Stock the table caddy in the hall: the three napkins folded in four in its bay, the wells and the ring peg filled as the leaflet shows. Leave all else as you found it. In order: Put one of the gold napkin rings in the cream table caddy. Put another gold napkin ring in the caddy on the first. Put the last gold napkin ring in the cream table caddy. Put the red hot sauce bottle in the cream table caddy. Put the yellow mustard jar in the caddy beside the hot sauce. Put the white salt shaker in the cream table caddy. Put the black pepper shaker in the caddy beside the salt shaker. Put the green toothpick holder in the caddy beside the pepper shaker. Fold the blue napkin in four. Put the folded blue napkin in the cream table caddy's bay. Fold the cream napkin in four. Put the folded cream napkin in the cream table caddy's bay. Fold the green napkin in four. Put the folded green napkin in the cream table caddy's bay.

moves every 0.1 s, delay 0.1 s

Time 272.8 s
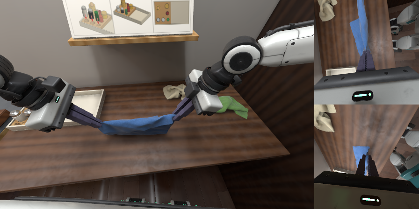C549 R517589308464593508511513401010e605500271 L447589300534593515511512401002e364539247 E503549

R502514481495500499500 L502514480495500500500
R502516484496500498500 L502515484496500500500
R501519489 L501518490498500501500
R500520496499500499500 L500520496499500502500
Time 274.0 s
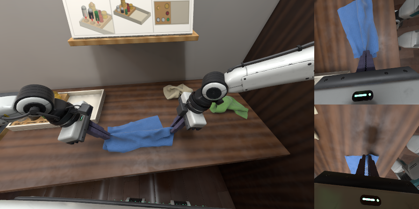C549 R517613310470595505511509401010e597508281 L447613302529595511510508401002e366546251 E503549

R499509513 L498509512501499502500
R499506508 L499506508
R500503503501500500500
L500501501
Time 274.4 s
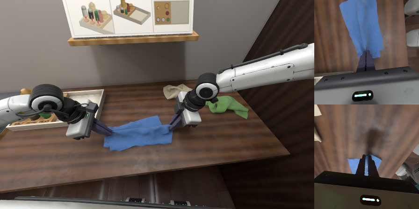C549 R516616315471596506511510401010e594511284 L447616307527596512511509401002e368549255 E503549

R500499500
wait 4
L500500500500500500528
hold
hold
hold
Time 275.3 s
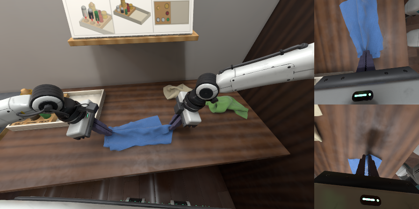C549 R517616315471596507511511401010e593511284 L447616307527596512511510401002e368549255 E503549

hold
hold
hold
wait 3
L499497499500499501513
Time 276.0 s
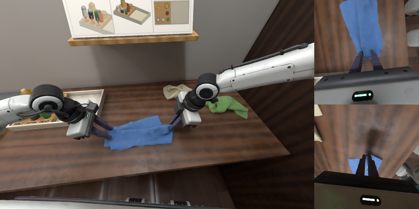C549 R517616315471596507511511401010e593511284 L447616307527596512511510401030e368549255 E503549

L499495498499497502514
L500493497497495504500
L501492495495493505500
L503494493494492507500
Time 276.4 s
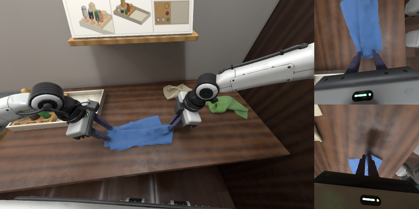C549 R517616315471596507511511401010e594511284 L447614306523597511515508401044e369549256 E503549

L505497492494491508500
L506499492494492508500
L505500492495493507500
L504501494496495505500
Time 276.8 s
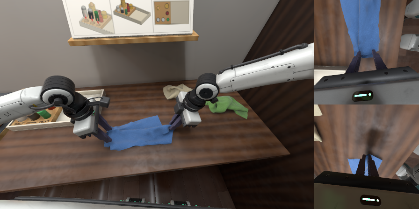C549 R517616315471596507511510401010e593511284 L449613303510599504528501404044e376553267 E503549

L503501496497497503500
L502500498
hold
L500500500500500500500
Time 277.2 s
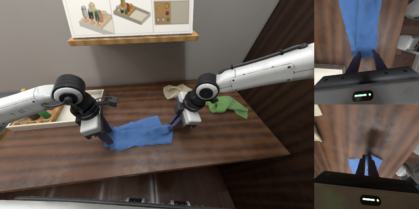C549 R517616315471596507511511401010e593511284 L450613301505600501532499405044e378554270 E503549

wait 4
L500502499500500501500
L501505499
L501510499500500501500
L501513500500500502500
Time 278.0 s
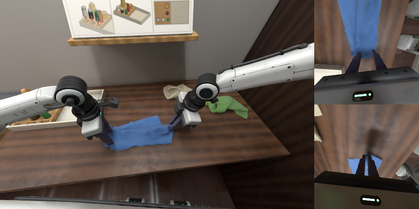C549 R517616315471596507511510401010e593511284 L450614301504600501532499405044e378554270 E503549

L501514499499500503500
L500513499
L500510499500499502500
L500506500
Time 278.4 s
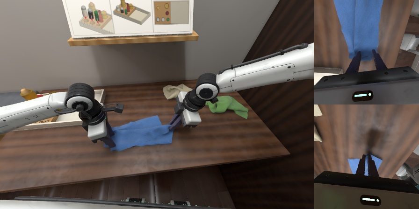C549 R517616315471596507511511401010e594511284 L450621300500600500533500406044e381557272 E503549

L501503500
hold
hold
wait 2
L500502500
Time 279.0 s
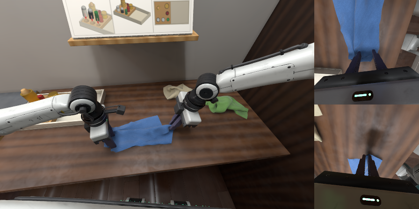C549 R517616315471596507511511401010e593511284 L450622300500600500533500406044e381558272 E503549

L500503500
L500504500
L500504500500500500494
L499504500
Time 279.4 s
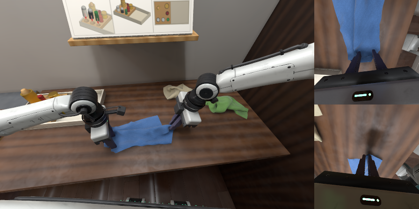C549 R517616315471596507511511401010e593511284 L450623301500600500533500406044e381558272 E503549

L499503500
L500504500
L500504499
L500504499
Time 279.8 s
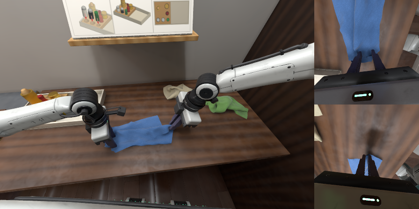C549 R517616315471596507511511401010e593511284 L450624301500600501533501406038e381559272 E503549

L500504499499500500494
hold
hold
hold
L500505498499501499495
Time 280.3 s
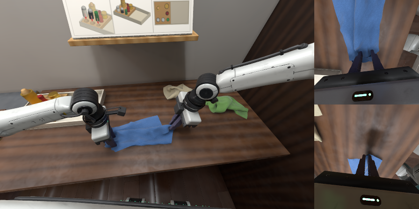C549 R517616315471596507511511401010e593511284 L450624301499600501533501406033e381559272 E503549

L500504498
L500504498499500500500
hold
L500504498499500500493
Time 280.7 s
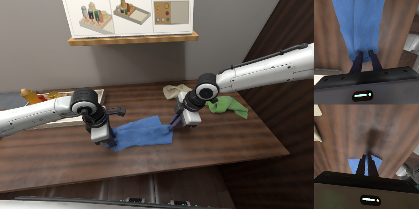C549 R517616315471596507511511401010e593511284 L450624301500600501533501405028e381559272 E503549

hold
hold
hold
L500505498499500499494
hold
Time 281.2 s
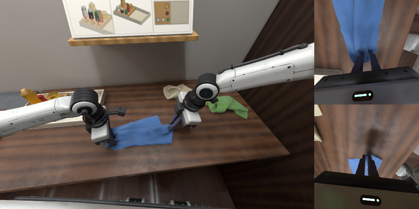C549 R517616315471596507511511401010e593511284 L450624301500600501533501405017e381559271 E503549

hold
L500504498
L500505498499500500494
hold
hold
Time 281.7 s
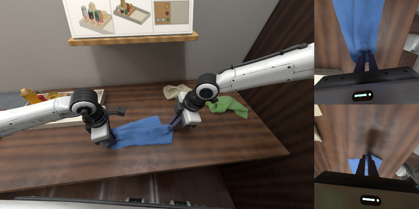C549 R517616315471596507511511401010e593511284 L450624301500600501532501405012e381559271 E503549

hold
L500505498499500500495
hold
hold
hold
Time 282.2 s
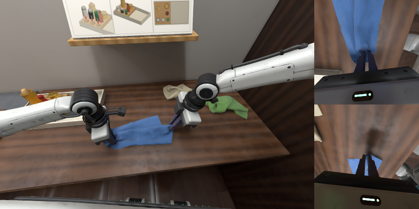C549 R517616315471596507511511401010e593511284 L450624301499600501532501405010e381559272 E503549

L500505498499500499495
hold
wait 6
L500502498
R500499500 L499498498499499499500
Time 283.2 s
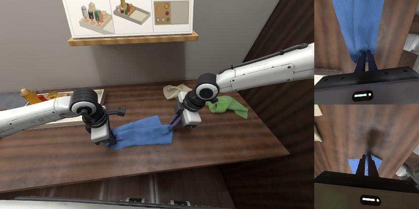C549 R517616315471596507511511401010e593511284 L450623301500600501532501405009e381559271 E503549

R500497499500501500500 L499491499499500498500
R499494498 L500484500500501497500
R499491497 L500481501501502495500
R500488496 L499480502502503494500
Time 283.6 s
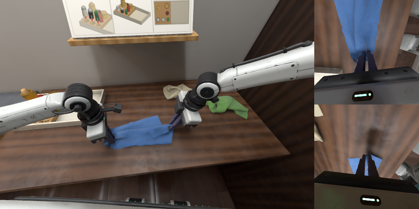C549 R516614314471596507510511401010e594510284 L450619300504600501532499405009e379557270 E503549

R500485496499500500500 L499479503504505493500
R499484495 L500479504505506492500
R499484495499500499500 L500480504504506492500
R499485495e499490496 L500482503504505492500
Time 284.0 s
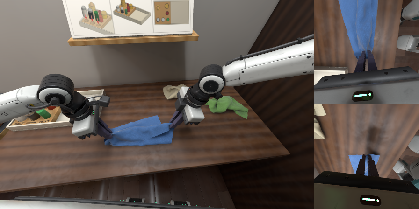C549 R516607312472596507510510401010e595507282 L450609302515599506524502403009e374552264 E503549

R499489497499500500500e500491496 L500487502503504494500
R500493498e502495497 L500492501502502497500
Re502500499 L500497501501501499500
hold
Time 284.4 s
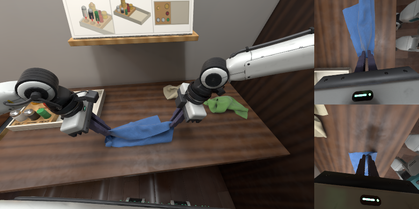C549 R516603311472596506510509401010e596503280 L450604303523597509520504402009e370548259 E503549

hold
L500500500
R500500500
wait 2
R500495499500500501500 L500496499500500499500
R500490498 L499490499501501498500
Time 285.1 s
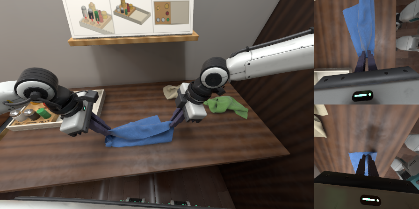C549 R516603311472596505510509401010e596504280 L450604303523597509519504402009e370548259 E503549

R499482497500500502500 L499481498502502497500
R499475496500499503500 L498474498502503496500
R500471495500499504500 L498470497502504495500
R499469494500499504500 L498468496503504495500
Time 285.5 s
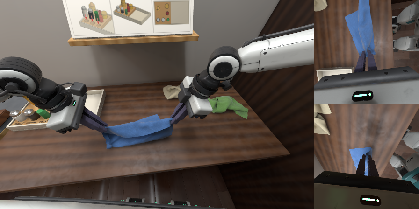C549 R516594310468595506510510401010e599502277 L449595302529595510516506401009e368545256 E503549

R499469493500499504500e511492486 L498467496503503496500
R499469494500500504500e510492486 L498468496502503496500
R499468494499500504500e510494487 L499468495501502495500
R500469492498499503500 L500468493500501495500
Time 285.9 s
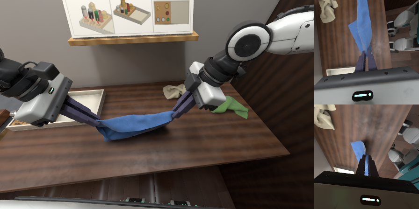C549 R515578307461592506510510401010e606498269 L448578300537592513512509401009e365538249 E503549

R501468491497499503500 L501468491499501496500
R501468490497500503500 L501468491498501497500
R501469490497500503500 L501468491497501497500
R501469491497500503500 L501469491497500496500
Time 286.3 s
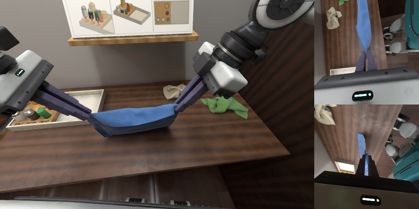C549 R516565303458591502510507401010e609497265 L449565296541590511511507401007e365536249 E503549

R501470491497500503500 L501471491498500496500
R501473491497499503500e504495491 L501474492498501497500
R501480494 L501480494
R500488497499500501500 L501487496499500499500
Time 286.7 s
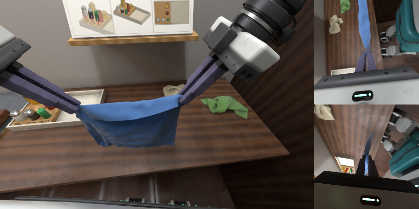C549 R516553299454589499511504401010e611495261 L449553292546589508510504401007e366535252 E503549

R500494498
L500499500
hold
hold
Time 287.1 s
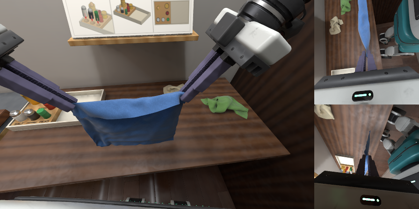C549 R516550298453588498511504401010e612494260 L449550292546588508511503401007e366534253 E503549

hold
hold
hold
hold
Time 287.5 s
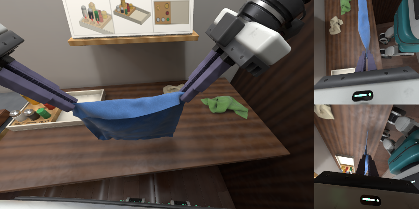C549 R516550298453588498511504401010e612494260 L449550292546588508511503401007e366534253 E503549

hold
hold
hold
hold
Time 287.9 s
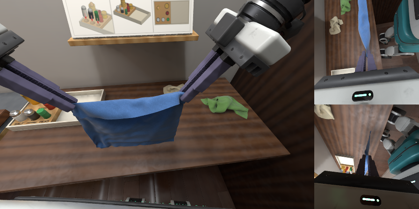C549 R516550298453588498511504401010e612494260 L449550292546588508511503401007e366534253 E503549

hold
hold
hold
hold
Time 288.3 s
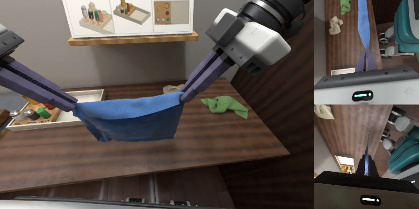C549 R516550298453588498511504401010e612494260 L449550292546588508511503401007e366534253 E503549

hold
hold
hold
hold
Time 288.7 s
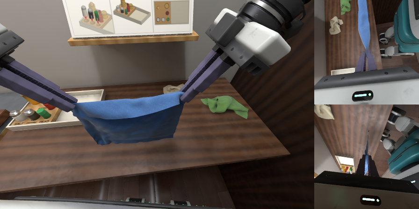C549 R516550298453588498511504401010e612494260 L449550292546588508511503401007e366534253 E503549

hold
hold
hold
hold
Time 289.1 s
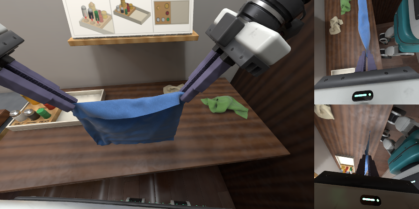C549 R516550298453588498511504401010e612494260 L449550292546588508511503401007e366534253 E503549

hold
hold
hold
hold
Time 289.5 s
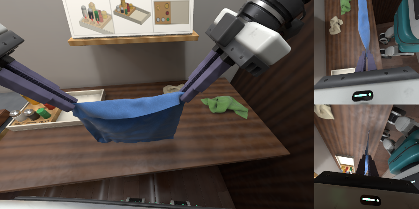C549 R516550298453588498511504401010e612494260 L449550292546588508511503401007e366534253 E503549

hold
hold
hold
hold
hold
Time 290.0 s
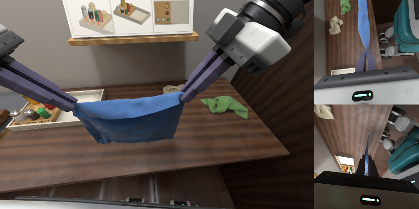C549 R516550298453588498511504401010e612494260 L449550292546588508511503401007e366534253 E503549

hold
hold
hold
hold
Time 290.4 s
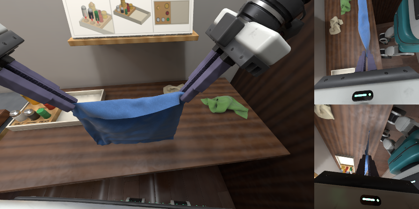C549 R516550298453588498511504401010e612494260 L449550292546588508511503401007e366534253 E503549

R499501503 L500501502
R499503505501500500500 L499504505501500500500e498498498
R499504509 L499508509502500501500e499499497
R499505512502500499500 L499510512502500501500
R498507515503500498500 L499511514502500502500
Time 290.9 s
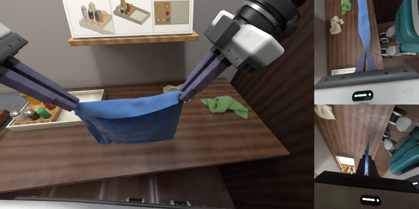C549 R516552301453588499511505401010e611495261 L449553294546588509511505401007e366534253 E503549

R498509516503500499500 L498513515503499502500
R498510515503500499500 L498514514503499502500
R498511512504501499500 L498515512503500502500
R499514511504501499500 L499515511504500502500
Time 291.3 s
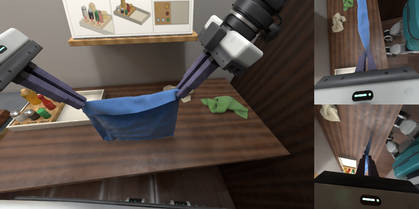C549 R515555307455589502511508401010e608495264 L448558300543589512511508401007e366536254 E503549

R499516511504500499500 L499516511504499502500
R499516512504500499500 L499516512504499502500
R498514512503501499500 L498515513503500502500
R498514513502501499500 L498513514502500502500
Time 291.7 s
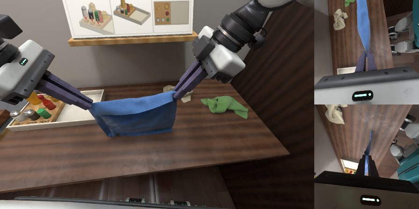C549 R515563313457590509510515402010e607497267 L448566306540590518511515402007e366538253 E503549

R499514515502500498500e492500507 L498513514502500501500
R499513515503500498500 L498513515502499501500
R498512515 L498513514502499502500
R498513515502501499500 L499513514502500502500
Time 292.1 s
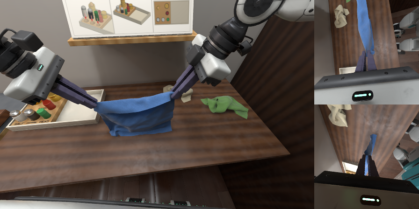C549 R514568319459590511510517402010e604497270 L447571312539590520511517402007e367539255 E503549

R499513515503501499500 L499513515502500502500
R499513514503500499500 L498514515502499502500
R498513515502500499500 L498513515502499502500
R498513515502500498500 L498513515502500502500
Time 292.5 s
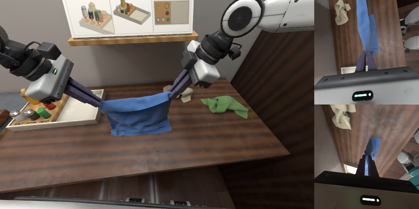C549 R513575326461591515510521403010e600500275 L446578319535591523511520403007e369542258 E503549

R499514515502501498500 L498513515502500502500
R498513515502501499500 L498513514502499501500
R498513515503500499500 L499513514502499501500
R499513515503500499500e492502506 L498513515502500502500
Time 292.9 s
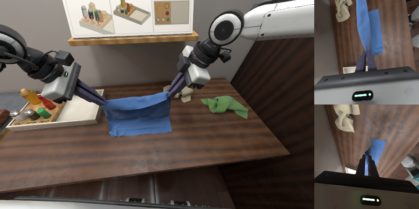C549 R513580332463591517510522403010e597501278 L446583325533591525511523403007e370544260 E503549

R499513515503501499500 L498513516502500502500
R498513515503501499500 L499513515503499502500
R498512515503501499500 L499513515503499502500
R498512515503500499500 L498512515503499501500
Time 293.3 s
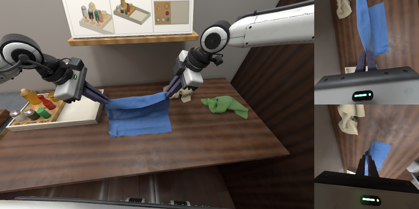C549 R512587339465591522510527404010e593504282 L445590332530591529510527404007e372547263 E503549

R498513515503500499500 L498512515503499501500
R498513515503501499500 L498513515503500502500
R499513515503501499500 L498513515e503501505
R499512515503500500500 L498513515502499501500e503503504
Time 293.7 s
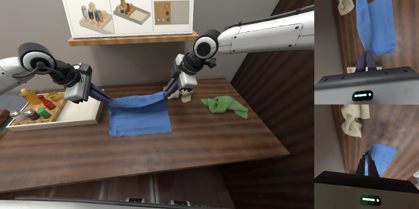C549 R511592346466591526510531405010e589507285 L444596339528590532510531405007e374549265 E503549

R499513515503500499500 L498512516503499502500e504505505
R498512516503501499500 L499513515503500502500
R498512515503501499500 L498512515503500501500
R499512514 L498511514503499501500
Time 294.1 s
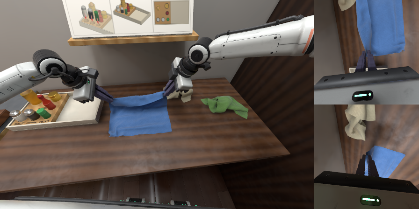C549 R510597352467590529510534406010e586510287 L444600345526590535510534406007e375551267 E503549

R498511512502500500500 L499510512502499501500
R499508510502500500500 L499508509501499501500
R500505506502500499500 L500505506501500501500
R499502502 L499502503
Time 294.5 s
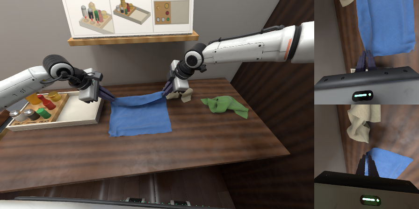C549 R510602358468589532510537407010e584514289 L443605350524589538510536407007e377553269 E503549

Re497496500 L499501501501500500500
L500500500
hold
R501500500
